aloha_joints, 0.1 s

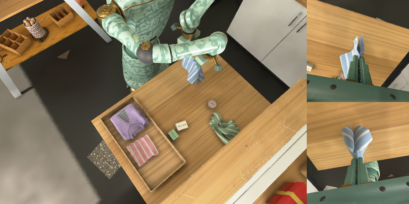R joints 115 4 -88 67 -118 125 18, 549 7 190, -18 0 -98, 4 -100 0, 2. L joints 146 10 -115 110 -88 77 -111, 459 8 192, 17 1 -98, -5 100 0, 2. Torso joints 179. Base. Camera 813 -491 1011, -28 20 -94, 61 79 -1
[2.547, 0.172, -1.999, 1.920, -1.537, 1.338, -1.932, 0.02, 2.007, 0.070, -1.536, 1.164, -2.057, 2.182, 0.316, 0.02, 0.179, 0.000, 0.000, 0.000]

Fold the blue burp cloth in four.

[2.549, 0.171, -1.998, 1.920, -1.536, 1.339, -1.933, 0.01, 2.011, 0.068, -1.539, 1.158, -2.055, 2.185, 0.309, 0.01, 0.179, 0.000, 0.000, 0.000]
